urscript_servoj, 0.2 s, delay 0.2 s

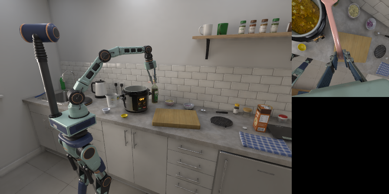R joints 20 36 -16 54 9 79 -81, 600 -306 355, 18 -12 -98, 73 -65 21, 21. Torso joints 443. Base. Camera -496 -1005 653, 77 55 -33, 58 -82 -2
servoj([0.3477, 0.6348, -0.2745, 0.9363, 0.1596, 1.3730, -1.4186])
rq_move(217)
set_torso([0.443])
set_base([0.000, 0.000, 0.0000])

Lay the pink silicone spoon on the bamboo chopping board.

servoj([0.3856, 0.6904, -0.3288, 0.9161, 0.2188, 1.3521, -1.1278])
rq_move(240)
